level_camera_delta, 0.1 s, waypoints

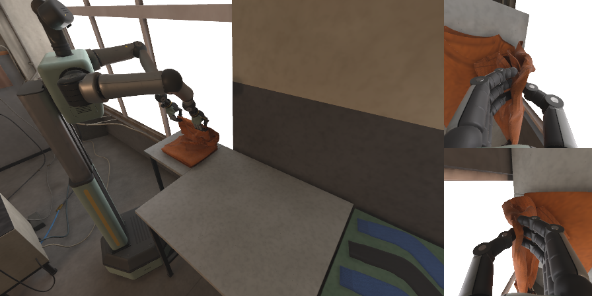R -142 703 1204, 28 87 40, -52 49 -70, 3, tips 0 -8 143, 23 8 145, 0 13 147, -23 10 145. L -332 705 1347, 30 87 40, 51 -50 70, 5, tips 0 8 143, 23 -10 145, 0 -14 147, -23 -10 145. Base. Camera 924, -2 59 81, 100 4 0

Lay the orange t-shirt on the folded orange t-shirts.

R491517490497500502497t500507497i500500499m500493498r500499500 L491516490497500502495t500494497i500501499m500506498r500501500 B500500500
